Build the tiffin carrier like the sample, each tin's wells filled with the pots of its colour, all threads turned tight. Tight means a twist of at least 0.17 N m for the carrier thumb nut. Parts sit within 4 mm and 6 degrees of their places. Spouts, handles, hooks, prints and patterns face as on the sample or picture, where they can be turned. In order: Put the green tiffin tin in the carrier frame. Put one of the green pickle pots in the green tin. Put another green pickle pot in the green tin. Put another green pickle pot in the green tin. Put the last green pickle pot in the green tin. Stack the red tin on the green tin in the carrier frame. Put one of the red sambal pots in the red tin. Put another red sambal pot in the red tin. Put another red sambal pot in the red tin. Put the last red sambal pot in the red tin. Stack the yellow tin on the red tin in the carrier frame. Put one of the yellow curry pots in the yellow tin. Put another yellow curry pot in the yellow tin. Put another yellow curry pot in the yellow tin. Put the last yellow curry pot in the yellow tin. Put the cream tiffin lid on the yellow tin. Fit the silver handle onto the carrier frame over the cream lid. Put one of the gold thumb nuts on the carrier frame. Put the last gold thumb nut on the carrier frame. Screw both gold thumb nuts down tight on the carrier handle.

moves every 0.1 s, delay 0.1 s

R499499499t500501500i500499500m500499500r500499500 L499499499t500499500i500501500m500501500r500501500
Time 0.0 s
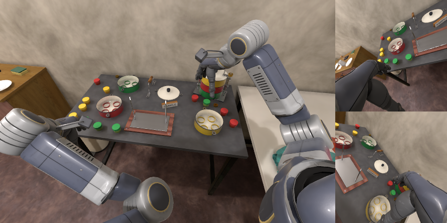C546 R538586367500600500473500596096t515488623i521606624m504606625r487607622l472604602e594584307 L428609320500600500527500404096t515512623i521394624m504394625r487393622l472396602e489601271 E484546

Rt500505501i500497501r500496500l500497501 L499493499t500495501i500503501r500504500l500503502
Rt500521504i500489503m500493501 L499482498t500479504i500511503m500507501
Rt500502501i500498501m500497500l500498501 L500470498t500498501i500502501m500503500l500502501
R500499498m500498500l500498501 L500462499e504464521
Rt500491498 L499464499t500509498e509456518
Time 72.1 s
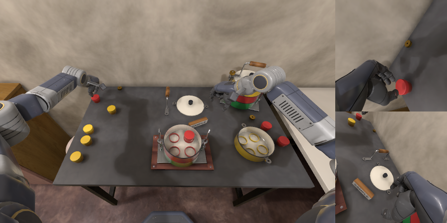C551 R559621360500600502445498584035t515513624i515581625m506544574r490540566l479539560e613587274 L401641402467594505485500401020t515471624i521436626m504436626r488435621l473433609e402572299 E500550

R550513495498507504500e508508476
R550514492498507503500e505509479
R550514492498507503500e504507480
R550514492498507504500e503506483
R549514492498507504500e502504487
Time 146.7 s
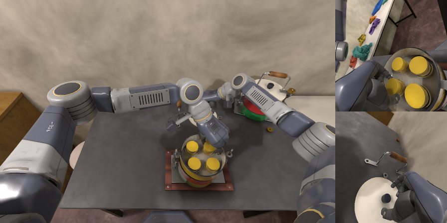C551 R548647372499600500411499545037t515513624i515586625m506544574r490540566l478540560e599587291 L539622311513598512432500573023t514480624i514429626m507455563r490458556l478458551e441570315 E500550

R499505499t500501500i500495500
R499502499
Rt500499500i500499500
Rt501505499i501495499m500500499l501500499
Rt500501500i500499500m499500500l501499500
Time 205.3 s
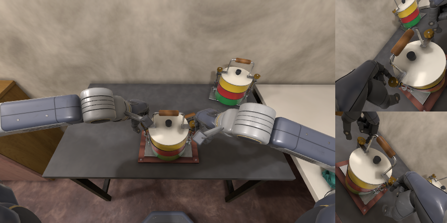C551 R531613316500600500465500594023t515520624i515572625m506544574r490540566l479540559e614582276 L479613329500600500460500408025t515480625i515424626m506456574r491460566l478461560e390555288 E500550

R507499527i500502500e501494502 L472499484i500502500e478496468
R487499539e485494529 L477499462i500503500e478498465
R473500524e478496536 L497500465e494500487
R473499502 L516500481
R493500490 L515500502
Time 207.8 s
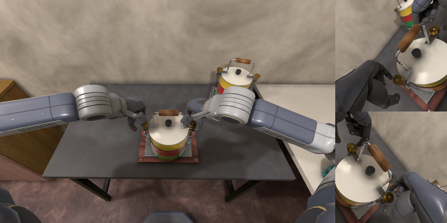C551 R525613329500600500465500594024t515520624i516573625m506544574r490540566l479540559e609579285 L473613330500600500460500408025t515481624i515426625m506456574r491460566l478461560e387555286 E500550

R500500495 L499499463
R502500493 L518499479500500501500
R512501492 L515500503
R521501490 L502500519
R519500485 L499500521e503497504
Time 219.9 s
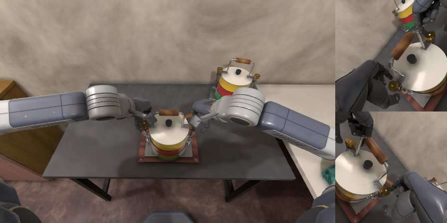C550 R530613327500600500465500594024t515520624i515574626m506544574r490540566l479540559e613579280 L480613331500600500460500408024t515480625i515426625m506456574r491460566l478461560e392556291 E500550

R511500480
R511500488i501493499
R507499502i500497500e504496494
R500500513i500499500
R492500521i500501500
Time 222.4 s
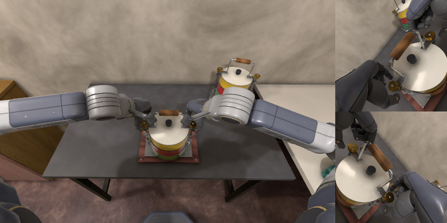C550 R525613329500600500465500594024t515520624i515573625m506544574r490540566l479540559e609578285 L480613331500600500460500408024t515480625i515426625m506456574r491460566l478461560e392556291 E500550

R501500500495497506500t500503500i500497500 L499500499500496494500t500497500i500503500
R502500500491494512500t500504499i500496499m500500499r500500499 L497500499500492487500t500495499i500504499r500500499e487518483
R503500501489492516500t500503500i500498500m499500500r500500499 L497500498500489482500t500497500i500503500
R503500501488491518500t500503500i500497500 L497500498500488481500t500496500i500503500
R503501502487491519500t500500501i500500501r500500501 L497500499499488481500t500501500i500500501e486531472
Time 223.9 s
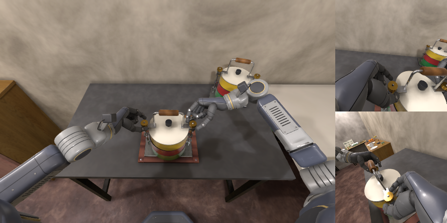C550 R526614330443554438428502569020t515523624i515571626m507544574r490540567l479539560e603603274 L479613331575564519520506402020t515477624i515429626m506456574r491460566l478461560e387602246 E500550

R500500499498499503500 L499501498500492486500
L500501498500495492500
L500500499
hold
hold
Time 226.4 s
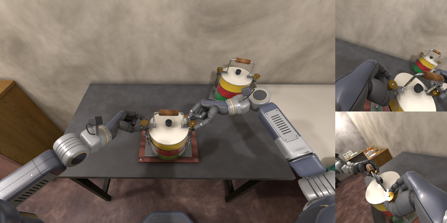C550 R525614330432547444437500577009t515530624i515564625m507544564r491541557l479540552e603607267 L479614331587547513514500401008t516469623i516435625m506456563r490459557l478460552e381593244 E500550

R503500499500514499500e503507477 L497501502499512500500t505461480r500499499l500499499
R503500498500517500500r500502499l500501499 L496501503500513501500e511401563
R504500497500520500500 L496500504501515501500e525417557
R504500497500521500500 L497500503500512500500e523448538
R503500498500521499500t505539480i509457475 L497500502499506500500
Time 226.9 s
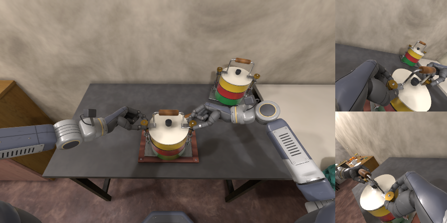C550 R525614329419547465461501592008t515531623i515565625m507545563r490543556l478542551e603613253 L479614331588547490489500401009t517469624i516435625m506455562r490458556l478458551e380548273 E500550

R503499498500515499500 L496500501
R503499499500507500500
hold
hold
Le498502497
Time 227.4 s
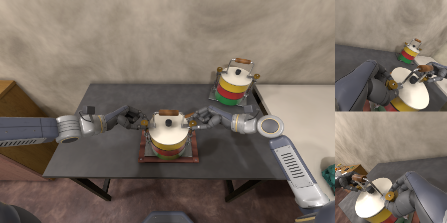C550 R525614329413547483481501598008t515532623i515565625m507545563r490543556l478542551e600617243 L479614331587546485483500401009t517469624i516435625m506455562r490458556l478458551e384542277 E500550

Le494509492
Le492515489
Le492514489
Le493515489
L497500501e494514490
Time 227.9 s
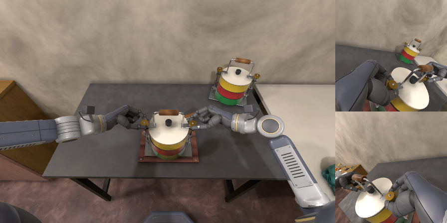C550 R525614329413547483481501598008t515532623i515565625m507545563r490543556l478542551e600617243 L479614331587547485483500401009t517469624i516435625m506455562r490458556l478458551e380549273 E500550

Lt503461480r500499500e494512490
Le495511491
Le497511493
R503500500501502499500 L497499501500501500500e498509495
R503500499500509499500 L497499503500508500500e502499506
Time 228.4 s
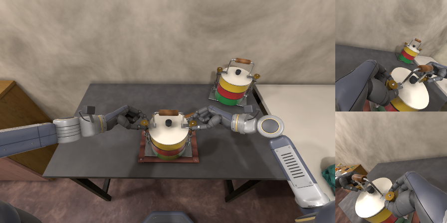C550 R525614329413547483481501598008t515532623i515565625m507545563r490543556l478542551e600617243 L479614331587547485483500401009t516469624i516435625m506455562r490457556l478458551e378557268 E500550

R503501498500516500500 L497500504500515501500
R503501497500519500500 L497500504500519501500
R503500497500518500500 L498500505500518500500
R503500499500511499500 L498500504500511500500
L497499503500504501500
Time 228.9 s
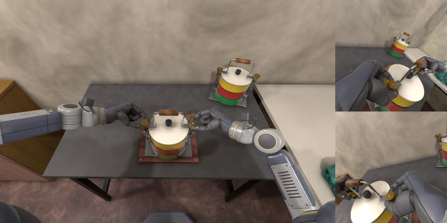C550 R525614329412547504505500600008t515532623i515565625m507545563r490543556l478542551e592622232 L479614331580546463458500409009t516469624i516436625m506455562r490457556l478458551e382554277 E500550

L497499502
R503500500500501500500
hold
hold
R503500499500508499500t506537481e502498490 L498500503500507500500
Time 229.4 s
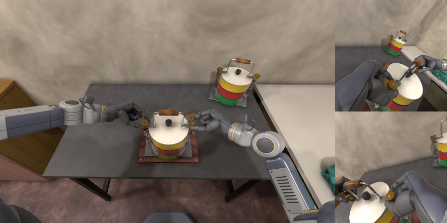C550 R525614329412547507508501600008t515532623i515565625m507545563r490543556l478542551e591622231 L479614331579547460455500411009t516469624i516435625m506455562r490457556l478458551e383553279 E500550

R503501498500515499500e500498482 L498500504500515500500
R503501497500518500500e496499480 L499500505500519500500
R503500497500517500500e501496485 L499500505500518501500
R503500498500511500500 L499499504500511501500
Re503497497 L498499503
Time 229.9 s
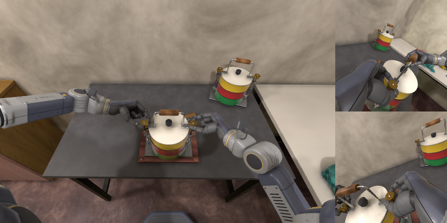C550 R525614329416547528532500595008t515532623i516565625m507545563r490543556l478542551e591621224 L479614331565547440433500426009t516469624i516436625m506455562r490457556l478458551e389553288 E500550

hold
hold
R504500498499505499500e504497499 L498500503501506500500
R503500498500508499500e507495498 L499500504501513500500
R503501498500509500500e506496498 L500499505500516501500
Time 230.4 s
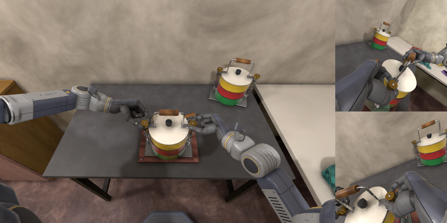C550 R525614329417547531535501594008t515532623i516565625m507545563r490543556l478542551e592620224 L479614331563547437429500429009t517469624i516435625m506455562r490457556l478458551e392553291 E500550

R504500498500509500500e504497499 L500499504500515501500
R504500498500507500500e502498499 L499499504500510500500t502461480i508541477
Re501498499 L499499503
R504500499
hold
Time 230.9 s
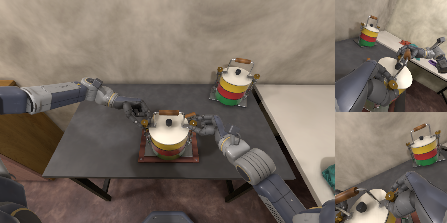C550 R525614329421547540546500589008t515532623i516565625m507545563r490543556l478542551e594619223 L480614331548546426416500445009t517469624i516436625m506455562r490457556l478458551e399555298 E500550

Rt504529487i506465483 Lt501469487i506533485
R504499499t501510497i502487496 Lt500489497i502512497
Rt500499500i500501500e506496502 Lt500501500i500499500
Rt500499500i499502500 L498498502t500501499i500497500
Rt500498500i499503500 Lt500502499i500497500
Rt500498500i500504500 Lt500502500i500497500
R501499499500499500500t500495500i500505500m500499505r500498504l500498503 L500499499500499500500t499506500i500495500m500501505r500501502l500502504
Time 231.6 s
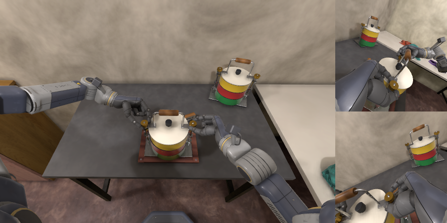C550 R526614329422547540546500589014t515528624i515568626m507545563r490543556l478542551e596618224 L479613332548547426416500445014t517473624i515432625m506455562r490457556l478458551e399555298 E500550

R501500500500492500500t500494500i500502500m500499506r500499503l500499503 L500500498500492500500t499504500m500502507r500502506l500501503
R500501501500484500500t500496501m499500506r500498507l501498506 L499500497500485500500i500499500m500502508r500501504l501502506
R500500501500480500500m499500506r500500504l500499502 L498499496500481500500t499500500m500500506r500501503l501500503
R501498502500479500500t500501500m500500505r500500504l501498503e551438538 L498499496500479501500m500499505r500502503l500500503
R501498502500484500500t500501500m500500502r500500502l501499503 L498499497500484501500r500502504l500500502
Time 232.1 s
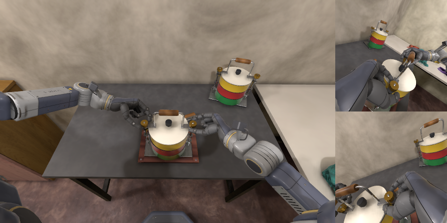C550 R526614328415548524528501596021t515522624i515571626m506544570r490541562l478540556e612605232 L479614332561547436428500431020t516478624i516429625m506457571r490459561l479460556e392553291 E500550

R501498501501491501500m500500502r500500502l501500504e519463522 L498500498500491500500
R499500499500494501500m500500502r500500502l500500502 L499500498501494500500
R498500497499494501500r500499502l500500501e512464521 L500499498500494500500r500499501l500500501
R499499498500494500500e511456526 L500499498500494500500r500499501
R501501503500496499500e503484514 L499500498500495500500m500500501
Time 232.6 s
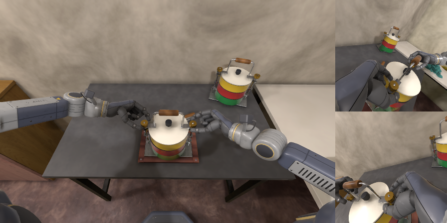C550 R525614328412547506507501600020t515523624i515571626m506544574r490541565l479539559e624581245 L479614332573547450444499417020t515477624i516429625m506456574r490461565l478460558e386552283 E500550

R500502504500496499500e488541488 L499500498500495500500
R500499500500495501500e470580469 L500499498500494500500l501501501
R502498499500489501500e465571481 L499499497501489500500
R501499500500481500500 L499499496501482500500
R499500502500477500500 L499500496500478500500
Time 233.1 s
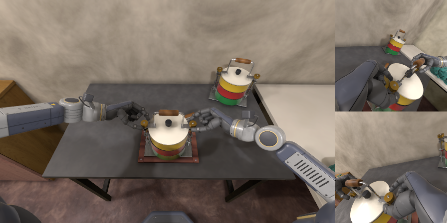C550 R526614329412547496496501600020t515523624i515571626m506544574r490540566l479539559e616599241 L479614331579547460455500411020t515477624i516429625m506456574r490460566l479461560e382552278 E500550

R499500503501476500500 L499500496500477500500
R499499503501476500500 L499500496500477500500
R498499502500477500500 L500500495500477500500
R498500502500477500500 L500500495500477500500
R498500502500477500500 L500500495500477500500
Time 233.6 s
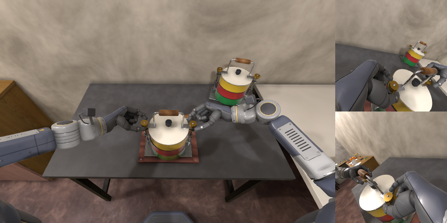C550 R526614330422547459454501589020t515523624i515571626m506544574r490540566l479539559e612601258 L479614331588547496496500400020t515477624i516429625m506456574r490460566l479461560e376564261 E500550

R498499501500479500500e490486539 L500500496500479500500
R498500501500481500500 L500500496500482500500
R499500501501487500500 L500500497500488501500
hold
L500500499500499500500
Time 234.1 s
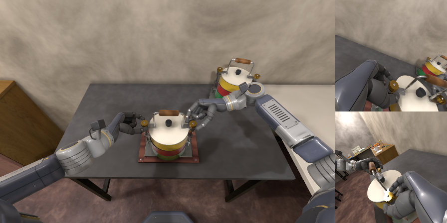C550 R526614330441547434425500566020t515523624i515571626m506544574r490540566l479539559e607596277 L478614330584547527531500405020t515477624i516429625m506456574r490460566l479461560e379588247 E500550

hold
Rt500502500i500498500
R500499498t500505500i500495500 L501499500t500496500i500503500
R500499498499500500500t500505500i500495500
Rt500505500i500495500 L501499499i499503500
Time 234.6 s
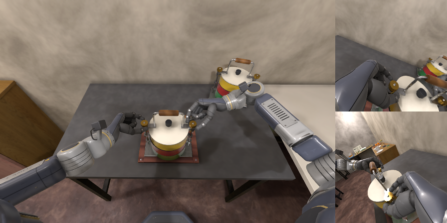C550 R526614330442547434425500566017t515524624i515570626m506544574r490540566l479539559e607596277 L479614331584547528532499405019t515477624i516429625m506456574r490460566l479461560e380589247 E500550

Rt500505500i500494500 Lt499497500i499503500
Rt500503499i500496499 L500499499501500501500t500502500i500503500
Rt502520493i503479492m500500498r500500498l500500498 L500499499i500504500
Rt504536484i506465483m500500497r500500497 Li500504500
R500500499t505543478i508459477l501500497 Li500504500
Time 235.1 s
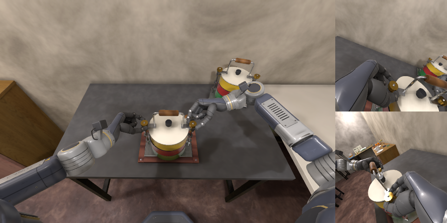C550 R526614330442547434425500566011t515528624i515565625m506544574r490540566l479539559e607596277 L479614331584547528532500405015t515475624i515434625m507456574r490460566l479461560e380589248 E500550

Rm500500497r500500497 Lt501488498i502510497m500500499l500500499
Rt506542478i508459477m500500497r500500497l501501497 Lt503472491i505526489m500500497r500500497l500500498
R500500499500501500500m500500497r500500497 Lt505459481i508539478l501500497
Rm500500497r500500497l500500498 Lt505460480i507539477m500500497r500500497
Rm500500497r500500497l500500498 Lt504460480i505540477m500500497r500500497l501499497
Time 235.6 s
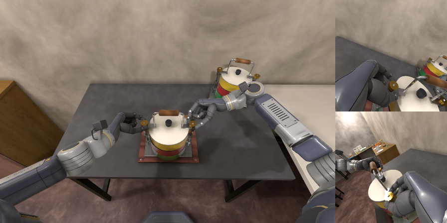C550 R526614330442547434425501566009t515530624i515565625m507544569r490540561l479540555e607596277 L479614331583547528532500405010t516472623i518437625m507456572r490460564l479461558e380589248 E500550

Lm500500497
Rm500500497r500501498l500501498 Li508540477m500500497r500500497l500500498
Lm500500497r500500497l500500498
hold
Rm500501498r499501499l500501499 L500499498m500500497r499499498l500499498
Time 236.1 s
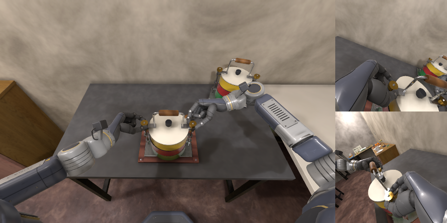C550 R526614330441547434425501566009t515530624i515565625m507544564r491541557l479540552e607596277 L479614331583547528532501405010t516471623i516436625m507456567r491460559l479460554e380589248 E500550

hold
Lm500500497r500499498l500499498
Rr500501499 L500499499
hold
R500500499500502500500 L500499499500502499500m500499499r499498499l500499499
R501500499500507500500 L500499500500507499500
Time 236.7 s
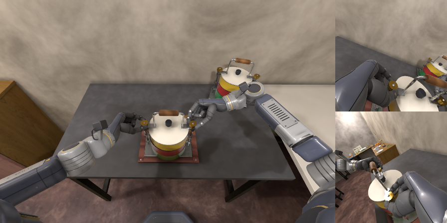C550 R526614330441547434425501566009t515530624i515565625m507545563r490542556l478541551e607596277 L479614330583547528532501405009t515470623i515436625m507456563r491459557l479459551e380589248 E500550

R501500498500513500500 L500500501500512500500
R501500497500517500500e511508472 L500500501500516500500
R502500498500518500500 L500500502500518500500
R504500498500517499500 L497499502500516500500
R504499499500514500500t506539480i509458476r500501500l500501500 L497499502500513500500
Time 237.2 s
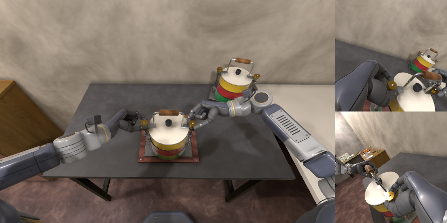C550 R525614329428546448442501581008t515532623i515565625m507545563r490542556l478541551e611599265 L480614331588547508509500400009t516470623i516437625m507455563r490457556l478458551e376573256 E500550

R503499500501508500500
hold
hold
Rt504526489i505470487 Lt503474490i505528488
R503498502t501506498i501492498 L497498500t500493498i501507498
Rt500499500i500501500 Lt500501500i500499500
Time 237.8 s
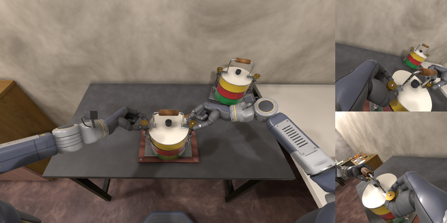C550 R525614329423547457452500587008t514532623i516565625m507545563r490543556l478542551e612601259 L480613331588547498498500400009t516470623i516437624m507455563r490457556l478458551e376566260 E500550

Rt500498500i500503500 Lt500502500i500497500
R503499500500501500500t500498500i500503500 Lt500502499i500497500
R503498501t500495500i500504500m500500501r500499501l500499501 L497498499t500505500i500495500m500500501r500500501l500500501
R510492505t500490500i499508499m500499505r500498503l501498503 L488493500t500508500i500492500m500501505r500500503l500502504
R520485510t501492501i500506500m500499506r500499503l501497504 L477486500i500495501m500501506r500501503l500501503
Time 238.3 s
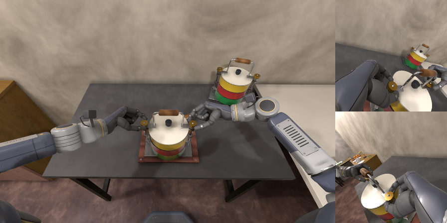C550 R526613330422547458453501588015t514527623i516570626m507545563r490543556l478542551e612601259 L479613331588547498498500400016t516475623i515432625m507455563r490457556l478458551e375564260 E500550

R529478514i500502500m500500506r500499506l500499504e508483509 L466479500t499503501m500500506r500502507l501502505
R533474517m500500506r500499505l500499503 L462475499i499499501m499500506r500501504l500500503
R530477515m500500505r500500504 L466477499i500499500m499500505r500500504l500500503e501465480
R522483511r500500502l500500502 L475483499500501500500r500500502l500500502e502477486
R512490506r500500502l501500502 L486490499m500500502r500500502
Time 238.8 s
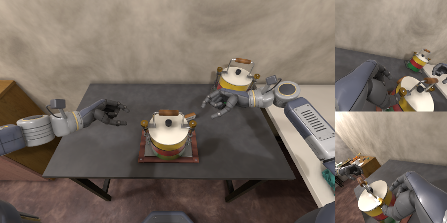C550 R541603337422547458453501588025t515519624i515574625m507544572r490541563l478539556e615594263 L462602331588547498498500400025t515481624i515426626m506456572r490459563l478460557e374546250 E500550

Rm499500501 Lr500500502l501500501
Rl501500502 Lr500500502l501500501
Rr500500501 L501500499
Rl500500501 Lr500501501
Ll500501501
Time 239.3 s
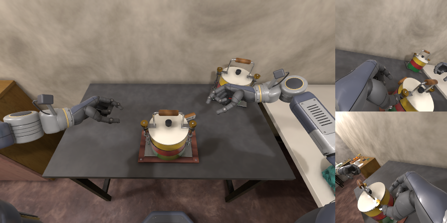C550 R544600339422547458452501588024t515519624i516574625m506544574r490541566l479539559e616592264 L458600331588547498497500400025t515481625i515426626m506456574r490459566l479460559e375543248 E500550

hold
hold
hold
hold
hold
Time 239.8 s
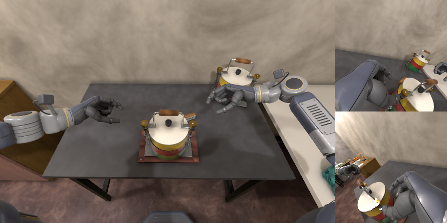C550 R544601339422547458452501588024t515519624i516574625m506544574r490541566l479539559e616592264 L459600331588547498497500400025t515481625i515426626m506456574r490460566l478461560e375543248 E500550

hold
hold
hold
hold
hold
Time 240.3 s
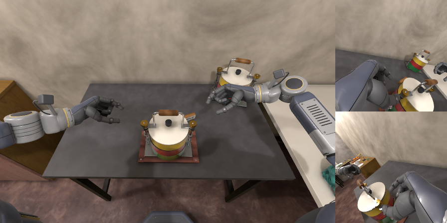C550 R544601339422547458452501588024t515519624i516574625m506544574r490541566l479539559e616592264 L459600331588547498497500400025t515481625i515426626m506456574r490460566l478461560e375543248 E500550

done
